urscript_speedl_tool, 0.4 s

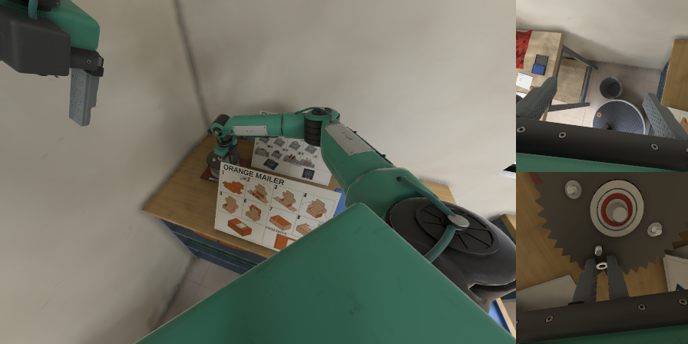R -139 604 587, 1 100 0, 48 -1 87, 14. L -248 97 152, -56 80 -21, 25 40 88, 110. Base. Head -30 49. Camera 715, 0 75 66, 100 0 0

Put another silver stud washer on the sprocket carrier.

speedl(in_tool([-0.002, -0.001, 0.008, 0.00, 0.00, 0.00]), a=5) # right
rq_move(188) # right
speedl(in_tool([0.000, 0.000, 0.000, 0.00, 0.00, 0.00]), a=5) # left
rq_move(0) # left
set_base([0.000, 0.000, 0.000])
set_head([0.00, 0.00])
